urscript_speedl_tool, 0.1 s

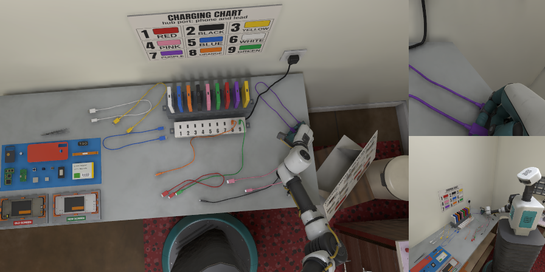R 352 1275 241, -18 94 30, 71 -9 70, 4, tips 18 33 105, 18 60 108, 7 44 67, -9 40 60, -21 39 54. Base. Camera 2091, -1 99 17, 100 1 0

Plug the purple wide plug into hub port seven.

speedl(in_tool([0.000, 0.000, 0.000, 0.00, 0.00, 0.00]), a=5)
rq_move(255)
set_thumb([0.000, 0.000, 0.000])
set_index([0.000, 0.000, 0.000])
set_middle([0.000, 0.000, -0.023])
set_ring([-0.009, 0.009, -0.011])
set_little([-0.004, 0.010, -0.011])
set_base([0.000, 0.000, 0.00])
